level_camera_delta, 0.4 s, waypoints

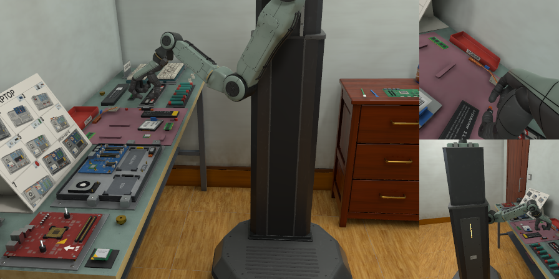R -282 557 1647, 1 100 -2, -99 1 16, 12, tips 22 35 129, 24 78 131, 8 52 89, -13 49 80. Base. Camera 618, -1 41 91, 100 4 0

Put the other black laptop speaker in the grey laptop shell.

R498502510501500501501t500500500i500500500m500500500r499499500 B500500500
